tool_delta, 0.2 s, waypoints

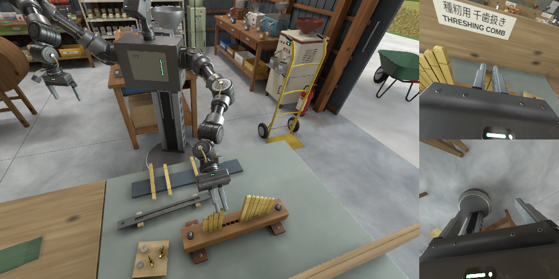R -697 499 841, 0 100 0, -100 0 9, 110. L 53 572 299, 29 30 -91, -95 1 -30, 15. Base. Camera 769, 2 67 74, 100 -3 0

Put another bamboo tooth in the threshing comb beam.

R500500500 L500500499500500500511 B500500500
